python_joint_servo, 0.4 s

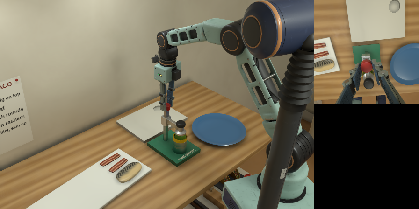R joints -27 32 -9 84 5 64 -16, 543 193 205, 0 0 -100, 54 -84 0, 30. Torso joints 406. Base. Camera -643 655 1025, 79 -28 -54, -33 -94 1
arm.servo_j([-0.465, 0.562, -0.153, 1.470, 0.090, 1.118, -0.277])
arm.gripper.move(0.030)
torso.move(0.406)
base.move(0.000, 0.000, 0.000)

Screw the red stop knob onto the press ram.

arm.servo_j([-0.583, 0.583, -0.328, 1.465, 0.199, 1.128, 0.533])
arm.gripper.move(0.022)
